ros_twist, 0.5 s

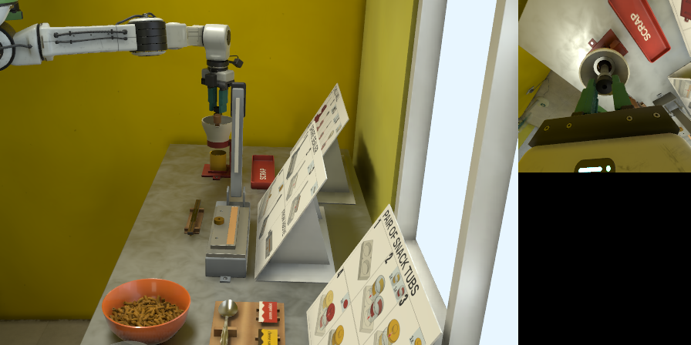R 996 22 221, 0 0 -100, 32 -95 0, 28. Base. Camera -92 -1597 790, 57 73 -38, 79 -61 2

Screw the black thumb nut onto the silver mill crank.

twist: {linear: {x: 0.000, y: 0.000, z: 0.000}, angular: {x: 0.00, y: 0.00, z: -1.07}}
gripper: {position: 0.016}
cmd_vel: {linear: {x: 0.000, y: 0.000}, angular: {z: 0.000}}
